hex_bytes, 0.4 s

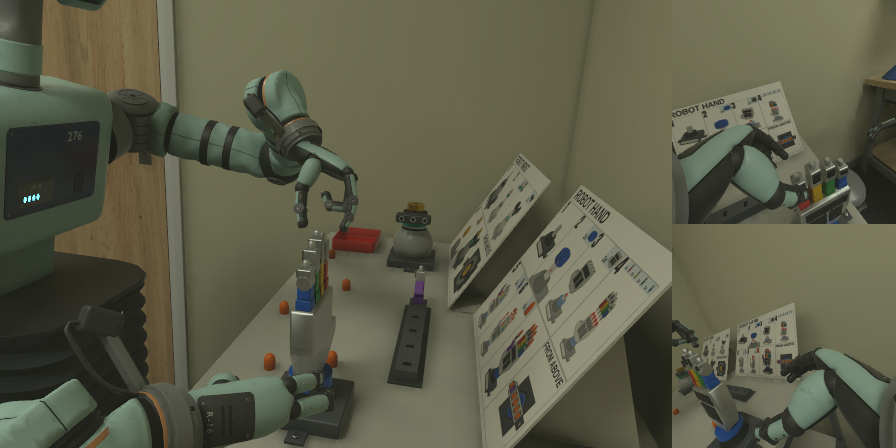R -46 259 408, 9 38 92, 99 -8 -7, 63, tips 12 1 104, 18 77 105, 3 77 105. L -9 166 629, -10 84 -54, -98 1 19, 25, tips 13 -13 105, 13 -66 106, 5 -36 62. Base. Camera 411, 1 26 97, 100 -4 0

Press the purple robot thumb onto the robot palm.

80080080080080080035A80080080080080080080080080050C700633800800800A94800800800800800800800800800800800800
